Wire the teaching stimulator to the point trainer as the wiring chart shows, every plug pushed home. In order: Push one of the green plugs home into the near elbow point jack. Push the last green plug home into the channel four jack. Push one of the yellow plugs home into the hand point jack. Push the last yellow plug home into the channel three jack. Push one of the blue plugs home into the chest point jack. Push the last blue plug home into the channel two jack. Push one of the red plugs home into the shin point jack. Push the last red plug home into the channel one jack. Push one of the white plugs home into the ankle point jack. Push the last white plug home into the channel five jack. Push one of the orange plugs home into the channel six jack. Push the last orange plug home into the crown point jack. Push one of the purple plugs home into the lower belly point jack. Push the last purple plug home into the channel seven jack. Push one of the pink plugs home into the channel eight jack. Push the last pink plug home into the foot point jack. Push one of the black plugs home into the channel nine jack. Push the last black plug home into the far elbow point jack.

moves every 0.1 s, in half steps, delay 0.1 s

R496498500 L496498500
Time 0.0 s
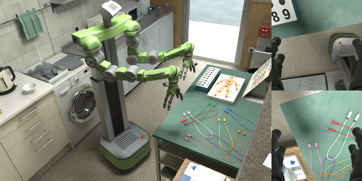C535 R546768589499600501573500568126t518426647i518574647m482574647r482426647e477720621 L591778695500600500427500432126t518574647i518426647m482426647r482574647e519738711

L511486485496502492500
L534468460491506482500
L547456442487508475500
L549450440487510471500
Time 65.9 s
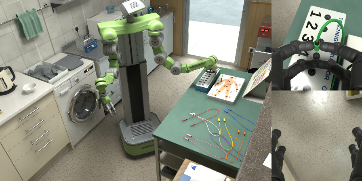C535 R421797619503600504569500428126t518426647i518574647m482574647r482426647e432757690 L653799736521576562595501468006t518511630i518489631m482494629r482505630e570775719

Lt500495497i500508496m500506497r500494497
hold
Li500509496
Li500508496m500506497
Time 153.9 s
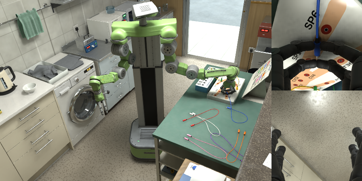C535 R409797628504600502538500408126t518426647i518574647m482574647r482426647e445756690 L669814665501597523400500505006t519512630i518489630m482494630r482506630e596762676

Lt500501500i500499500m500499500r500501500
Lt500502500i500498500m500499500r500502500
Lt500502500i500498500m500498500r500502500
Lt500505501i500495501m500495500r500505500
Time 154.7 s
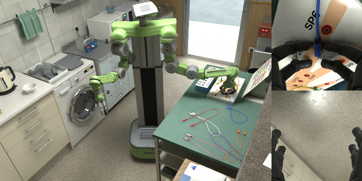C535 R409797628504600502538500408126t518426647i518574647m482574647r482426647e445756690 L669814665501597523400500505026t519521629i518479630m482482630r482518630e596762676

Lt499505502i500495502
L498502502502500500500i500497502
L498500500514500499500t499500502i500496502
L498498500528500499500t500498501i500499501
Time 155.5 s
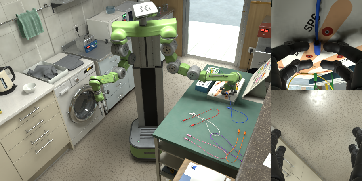C535 R409798628504600502538500408126t518426647i518574647m482574647r482426647e445756690 L669813666502585552400500504013t518515627i518486627m482491626r482510626e599760668

L498496498538500498500t500505504i500495504m500490505r500509505e514496463
L498494498536500498500t500508505i500491506
L496496500524500499500t500509506i500490506
Lt500507504i500492504
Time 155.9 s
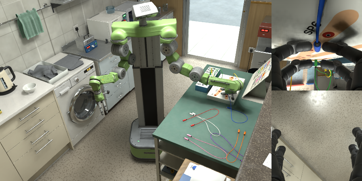C535 R409798628504600502538500408126t518426647i518574647m482574647r482426647e445757690 L669811665503570571400500504019t518518630i518483629m482482630r482517630e602758661

L496502504502500500500t501506503
L498504504t501506503i500494503
hold
Lt500500502i500499502m500502500r500498500
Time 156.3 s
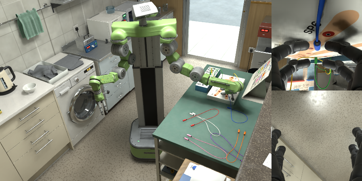C535 R409797628504600502538500408126t518426647i518574647m482574647r482426647e445757690 L669811665503570572400500504025t519520631i518480631m482481631r482519631e603758661

Lt500495500i500505500m500505500r500495500
hold
Lt500495499i500506499m500505500r500495500
Lt500496500i500507499m500505500r500495500
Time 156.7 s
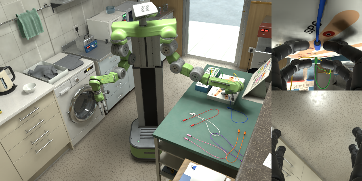C535 R409798628504600502538500408126t518426647i518574647m482574647r482426647e445757690 L670811665503570572400500504019t519516631i518481631m482486631r482514631e603758661

Lm500505500r500495500
Lt500497500m500505500r500495500
Lt500497500i500505500m500505500r500495500
Lt500497500i500505500m500505500r500495500
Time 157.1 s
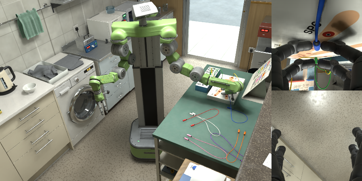C535 R409798628504600502538500408126t518426647i518574647m482574647r482426647e445757690 L669811665503569572400500504011t519513630i518486631m482491631r482508631e603758661

Lt500496500i500505500m500505500r500496500
Lt500500499i500502499m500502499r500498499
Lt500496498i500508496m500507495r500493495
Lt500493495i500513492m500512491r500487491
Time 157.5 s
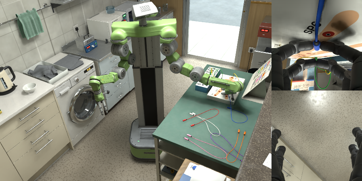C535 R409797628504600502538500408126t518426647i518574647m482574647r482426647e445757690 L669811665503569572400500504007t519512630i518488630m482494630r482506630e603758661

L496504502t500491495i500515491m500515490r500485490
Lm500514490
L498498502t500490495i500515492m500515490r500485490
L498490502t500491495
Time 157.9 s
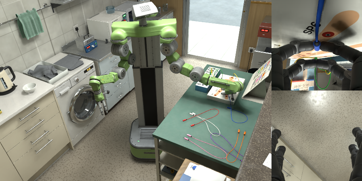C535 R409798628504600502538500408126t518426647i518574647m482574647r482426647e445757690 L669811665503569572400500504006t519511630i518489630m482494630r482505630e602758661

L498478502i500514492m500514491r500486491
L498468502t500494497i500509495m500510495r500490495
L498458502t500496498i500507497m500507496r500493496
L498452502
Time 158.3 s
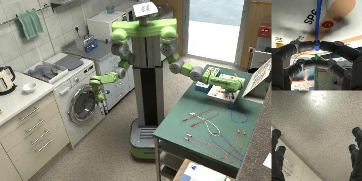C535 R409797628504600502538500408126t518426647i518574647m482574647r482426647e445757690 L669805665503570572400500504006t519511630i518489630m482494630r482505630e602756661

L498466502
L498486502
hold
hold
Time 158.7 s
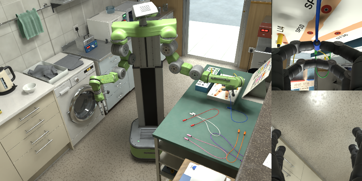C535 R409797628504600502538500408126t518426647i518574647m482574647r482426647e445757690 L669800665503569572400500504006t519511630i518489631m482494630r482505630e602754661

L498476502e500476498
L498450500500502498500
L496426496500504494500
L494412494501508488500i500507496m500508495r500492495
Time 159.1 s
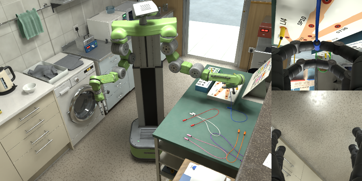C535 R409798628504600502538501408126t518426647i518574647m482574647r482426647e445756690 L669791665505569572400502506006t519511630i518489631m482494630r482505630e600748661

L495398490501514482500
L493398486501516480500t499494496i500509495m500510494r500491494
L491396484501516478500t499493496i500510494m500511493r500489493
L491396480501516480500t500492495i500512493m500512492r500488492
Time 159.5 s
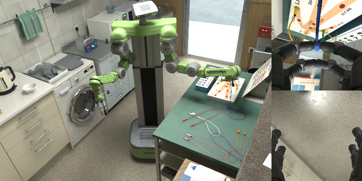C535 R409798628504600502538501408126t518426647i518574647m482574647r482426647e445756690 L668769661525567570403517518006t518511630i518489630m482494630r482505630e593746662

L491398478503514482500t500491495i500513492m500514491r500486491
L491398476505512482500t500490494i500515491m500515490r500485490
L491398474505514484500t500492495i500513493m500513492r500487492
L491398472505514486500t500493496i500511494m500512493r500489493
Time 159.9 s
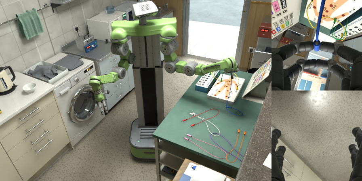C535 R409797628504600502538501408126t518426647i518574647m482574647r482426647e446756690 L667743654543561567410530530006t518511630i518489631m482494630r482505630e590742659

L491400472507512488500t500494496i500510495m500510494r500490494
L491400472506512490500t500496498i500507497m500507496r500493496
L490402469508512492500t500496497i500507496m500508495r500492495
L490402467508512494500m500507496r500493496
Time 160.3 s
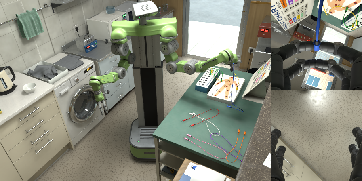C535 R409797628504600502538500408126t518426647i518574647m482574647r482426647e446756690 L666724648551555566414534539006t518511630i518488631m482494630r482505630e590734652

L490400467510514497500t500495497i500508496m500509495r500491495
L490400467512514499500t500496498i500507497m500507496r500493496
L490402465512512499500t500495497i500508496m500509495r500491495
L490402465514512501500t500494497i500510495m500510494r500490494
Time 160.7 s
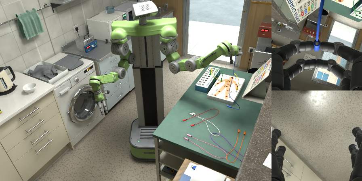C535 R409797628504600502538500408126t518426647i518574647m482574647r482426647e446756690 L664702640558549565419531550006t518511630i518489631m482494631r482505630e591722644

L490402465516514503500t500493496i500511494m500512493r500489493
L490402463516514505500t500492495i500513493m500513492r500487492
L490402463518516507500t500491494i500514491m500515490r500486490
L490402463520516507500t501490494r500485490
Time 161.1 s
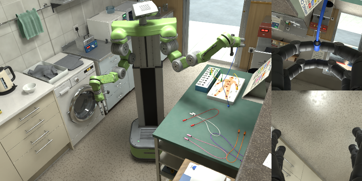C535 R409797628504600502538500408126t518426647i518574647m482574647r482426647e446756690 L662680631563544565423520561006t518511630i518489631m482494630r482505630e590705637

L490404463522516509500t501489494i499515491m500516490r500484490
L492404464523518511500
L492410466520516509500
L491422474514512507500
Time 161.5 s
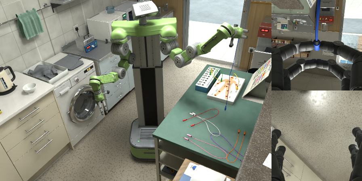C535 R409798628504600502538500408126t518426647i518574647m482574647r482426647e446756690 L661660622567538564430503571006t519511631i518489631m482494631r482505631e588685633

L495456486508506502500e501474480
L498486498
hold
Lt499493496i499511494m500512493r500488493
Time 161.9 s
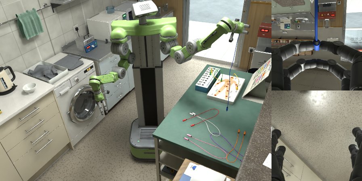C535 R409797628504600502538500408126t518426647i518574647m482574647r482426647e446756690 L661654620568537564432500573006t519511631i518489631m482494631r482505631e589682630

Lt499495497i499508496m500508495r500492495
hold
hold
L496498506
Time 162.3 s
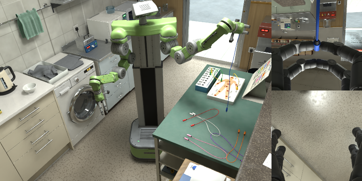C535 R409797628504600502538500408126t518426647i518574647m482574647r482426647e446756690 L660654620568537564432500573006t518511631i518488631m482494631r482505631e588682630

hold
hold
hold
hold
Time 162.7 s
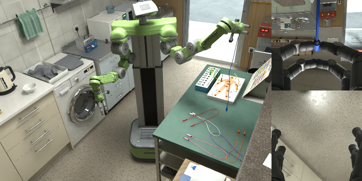C535 R409797628504600502538500408126t518426647i518574647m482574647r482426647e446756690 L660654620568537564432500573006t518511631i518488631m482494631r482505631e588682630

hold
hold
hold
hold
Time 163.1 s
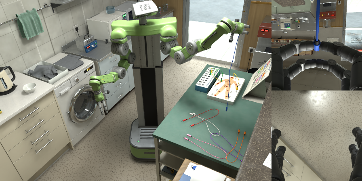C535 R409797628504600502538500408126t518426647i518574647m482574647r482426647e446756690 L660654620568537564432500573006t518511631i518488631m482494631r482505631e588682630

hold
hold
hold
Li499508496
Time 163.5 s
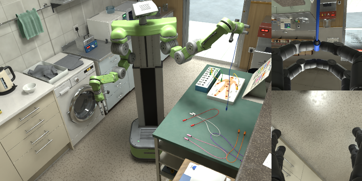C535 R409797628504600502538500408126t518426647i518574647m482574647r482426647e446756690 L660654620568537564432500573006t518511631i518488631m482494631r482505631e588682630

Li499508496
Li499508496
Li499508496
Li499508496
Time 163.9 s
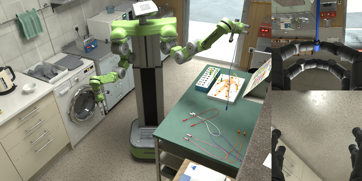C535 R409797628504600502538500408126t518426647i518574647m482574647r482426647e446756690 L660654620568537564432500573006t518511631i518488631m482494631r482505631e588682630

Li499508496
Li499508496
L496498498i498508496
L489502479i498508496
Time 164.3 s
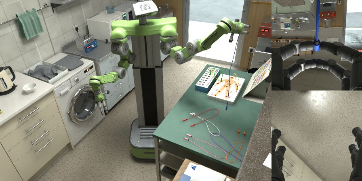C535 R409797628504600502538500408126t518426647i518574647m482574647r482426647e446756690 L660654620568537564432500573006t518511631i518488631m482494631r482505631e588682630

L482506457i498508496
L477512437i498508496
L474516429i498508496
L475522437i498508496
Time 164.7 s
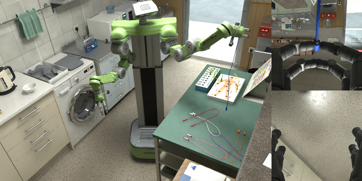C535 R409798628504600502538500408126t518426647i518574647m482574647r482426647e446756690 L656657607568537564431500573006t518511631i518488631m482494631r482505631e585676625

L481526447t500494496i498510495m500510494r500490494
L486528459t500493495i498511494m500512493r500489493
Re498498498 L495526490t500492495i498513493m500513492r500487492e496518492
Re498496498 L503524516t501491494i498513492m500514491r500487491e504550498
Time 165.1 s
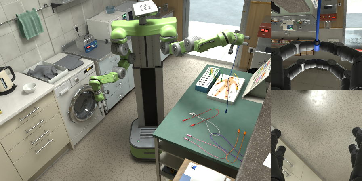C535 R409798628504600502538500408126t518426647i518574647m482574647r482426647e446756690 L653663598568537564431500573006t518511631i518488631m482494631r482505631e583674622

Re498496498 L507524528t501495497i498509496m500509495r500491495e508554504
L507520528i498508496r500492495
L507524526t500494496i498509495m500510494r500490494
L512524543500500500500i498508496m500509495r500491495
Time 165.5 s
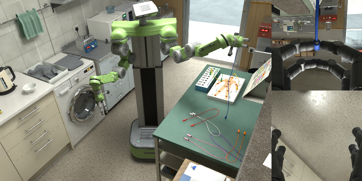C535 R409797628504600502538501408126t518426647i518574647m482574647r482426647e446755690 L656670604568537563432500573006t519511631i518488631m482494631r482505631e584686623

L520530571t499495497i498508496m500508495r500492495
L525530591i498508496m500509495r500491495
L529526598t500494496i498510495m500510494r500490494e518562547
L529522596t500493495i498511493m500512492r500488492
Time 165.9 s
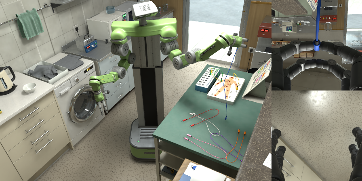C535 R409797628504600502538500408126t518426647i518574647m482574647r482426647e446756690 L661675620569537563432500574006t518511631i518488631m482494631r482505631e588702632

L527520595t500492494i498513492m500513491r500487491
L527518595t500491493i498514491m500515490r500486490
L529518594t500490493i498516490m500516489r500484489
L520530575492498502500i498516490
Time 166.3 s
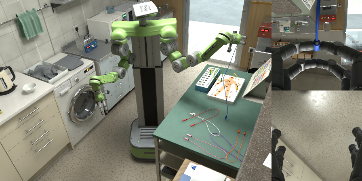C535 R409798628504600502538500408126t518426647i518574647m482574647r482426647e446756690 L668680641568537563432500574006t519511630i518489631m482494631r482505631e592713643

L508550544478500505500i498516490
L497572518470500506500i498516490
L492586506468502508500i498516490
L488594499470504508500i498516490
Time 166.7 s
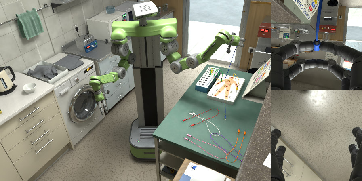C535 R409798628504600502538501408126t518426647i518574647m482574647r482426647e446756690 L669696646567551553433512573006t518511630i518489631m482494631r482505631e592722649

L486596497473504511500i498516490
L486596495477504513500i498516490
L486596493477504513500i498516490
L486596491479504515500i498516490
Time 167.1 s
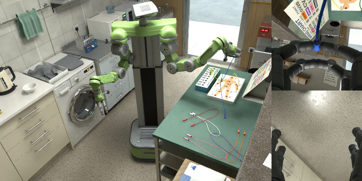C535 R409797628504600502538501408126t518426647i518574647m482574647r482426647e446756690 L666721644564567539434521573006t518511630i518489631m482494631r482505631e588733656

L487596487481506517500i498516490
L487596487483506517500i498516490
L487596487483506519500i498516490
L487596485483508521500i498516490
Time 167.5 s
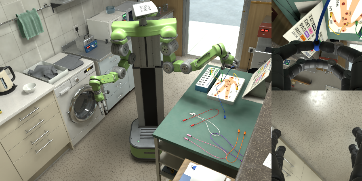C535 R409798628504600502538501408126t518426647i518574647m482574647r482426647e446756690 L663740640557577528435521573006t518511630i518489631m482494631r482505631e583741663

L487594487485508521500i498516490
Re500498500 L485594485487508525500i498516490e495528518
L485596485487508527500i498516490
L487594485487506529500i498516490
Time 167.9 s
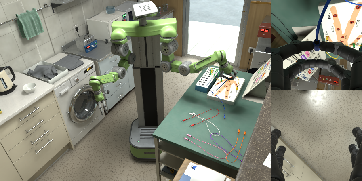C535 R409797628504600502538500408126t518426647i518574647m482574647r482426647e446756690 L659762636543589516436517575006t518511630i518489631m482494631r482505631e582747668

L489590485486506533500i498516490
L489578485488506533500i498516490
L489570487488506533500i498516490
L490560492490506534500i498516490
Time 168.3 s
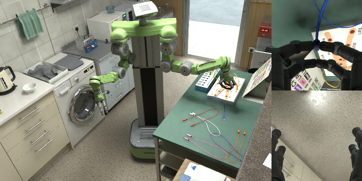C535 R409797628504600502538500408126t518426647i518574647m482574647r482426647e446756690 L656781632520598507436507576006t518511630i518489631m482494631r482505631e585747669

L494548494490504534500i498516490
L496534496490502534500i497516490
L496522498490502534500i497516490
L496512500493502526500i497516490
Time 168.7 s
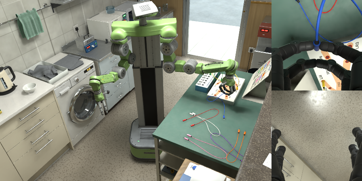C535 R409797628504600502538500408126t518426647i518574647m482574647r482426647e446756690 L655790631493600501437495578006t518511630i518489631m482494631r482505631e593742668

Lt500491494i497514491m500515490r500486490
Lt500492495i497513493m500513492r500487492
Lt500495497i497508496m500509495r500491495
Li497508496m500508495r500492495
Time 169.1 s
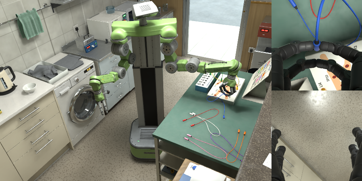C535 R409798628504600502538500408126t518426647i518574647m482574647r482426647e446756690 L654790631489599500438493578006t518511630i518489631m482494631r482505631e595741668

L500498502500500500500i497508496
L500498502i497508496 B499501501
Li497508496 B494505510
Li497508496 B484511526
